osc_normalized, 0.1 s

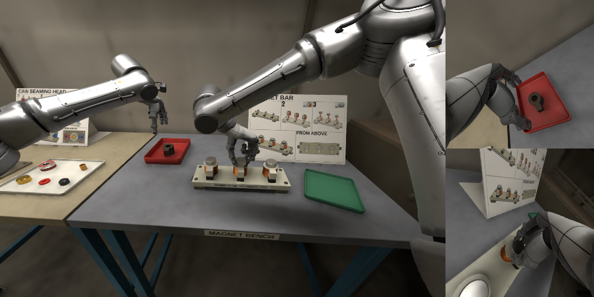R 578 -175 95, 0 0 -100, 9 -100 0, 30, tips 14 25 134, 26 72 135, 7 72 135, -11 46 60. L 795 110 160, 0 0 -100, -99 14 0, 89, tips 10 2 134, 26 -104 135, 7 -104 135, -11 -44 71. Camera 144 -18 390, 86 -18 -48, -20 -98 0

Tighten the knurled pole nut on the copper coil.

[0.002, 0.003, 0.000, 0.003, 0.000, 0.107, 0.40, 0.000, -0.019, 0.004, 0.000, 0.010, 0.003, 0.000, 0.010, 0.003, 0.000, 0.000, 0.000, 0.000, 0.000, 0.000, 0.000, 0.000, 0.000, -0.73, 0.000, 0.000, 0.000, 0.000, 0.000, 0.000, 0.000, 0.000, 0.000, 0.000, 0.000, 0.000]
